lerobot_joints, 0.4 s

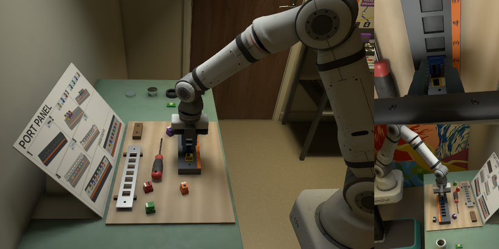R joints 34 26 110 0 45 58, 469 -274 61, -1 1 -100, -100 2 1, 20. Torso joints 461. Base. Camera 529 409 674, -6 -80 -60, -100 5 3
{"j1.pos": 33.7, "j2.pos": 26.1, "j3.pos": 109.7, "j4.pos": -0.1, "j5.pos": 45.0, "j6.pos": 57.6, "grip.pos": 18, "t1.pos": 460.7, "forward.pos": 0.0, "left.pos": 0.0, "turn_left.pos": 0.0}

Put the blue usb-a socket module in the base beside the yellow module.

{"j1.pos": 33.7, "j2.pos": 26.7, "j3.pos": 109.8, "j4.pos": -0.1, "j5.pos": 44.2, "j6.pos": 57.6, "grip.pos": 0, "t1.pos": 460.6, "forward.pos": 0.1, "left.pos": 0.0, "turn_left.pos": 0.0}
